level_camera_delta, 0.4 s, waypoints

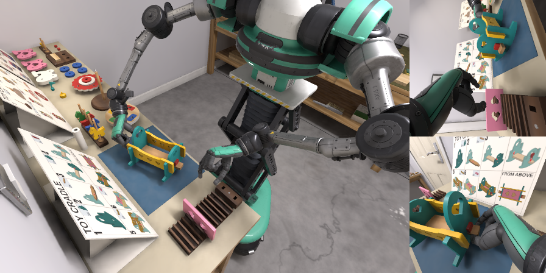R -232 702 611, 64 70 -31, -44 0 -90, 11, tips 15 29 124, 16 65 125, 7 45 62, -10 43 56, -22 42 51. L 51 624 422, -35 67 -65, 93 23 -27, 23, tips 15 -20 124, 16 -74 125, 6 -44 75, -10 -40 66, -21 -39 60. Base. Camera 747, 4 72 70, 100 -6 0

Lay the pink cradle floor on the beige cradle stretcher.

R500499500500500500489t502511497i501490497m500500500r500499500l501500500 L509526464481529495501t500500500i500500500m500500500r500500499l500499500 B500500500
